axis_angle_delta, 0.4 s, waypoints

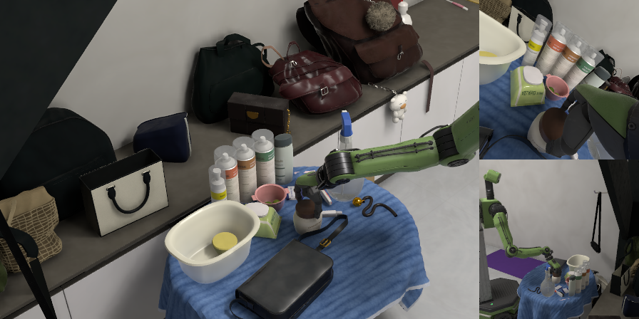R 440 -477 84, 0 0 -100, 42 -91 0, 39, tips 14 10 124, 14 84 125, 6 45 63, -10 43 56. Camera 804 958 1363, -10 -79 -60, -99 16 -5

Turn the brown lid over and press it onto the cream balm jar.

position: 0.0 0.0 0.0; rotation: -0.18 -0.13 -0.97 0.8; gripper: 4.6; thumb: 0.0 -0.5 0.0; index: 0.0 0.5 0.0; middle: 0.0 0.0 0.0; ring: 0.0 0.0 0.0
